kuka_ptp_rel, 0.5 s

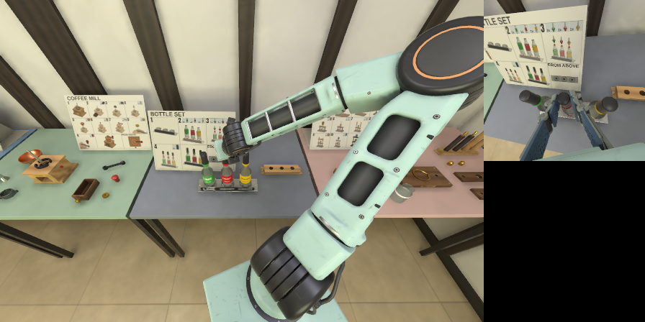R joints 76 42 87 142 74 -41 90, 486 -18 214, 60 -2 -80, -3 -100 0, 25. Torso joints 375. Base. Camera -7 106 731, 63 -25 -74, -37 -93 0

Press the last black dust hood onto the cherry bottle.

PTP_REL {A1 0.34, A2 -0.26, A3 0.36, A4 -0.01, A5 0.96, A6 0.28, A7 -0.59}
GRIP(43.7)
